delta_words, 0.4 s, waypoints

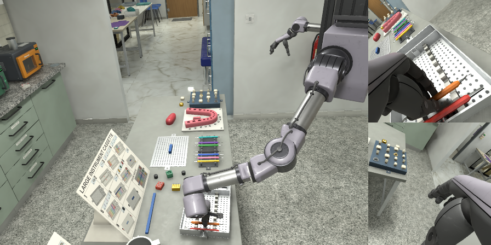R 594 614 1902, 0 100 0, -81 0 58, 96, tips 15 -12 123, 26 105 124, 5 106 125, -16 106 122, -40 102 103. L 14 913 787, 0 100 0, -17 0 -99, 6, tips 15 -37 125, 21 -57 126, 5 -57 125, -12 -43 56, -28 -40 51. Base. Camera 946, -4 50 87, 100 8 0

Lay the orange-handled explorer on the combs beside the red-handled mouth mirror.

Rt500500500i500500500 L left 1 down 4 away 1 tipaway 0 close 6t501490497i500506498m500504498r500500500l500500500 B500500500
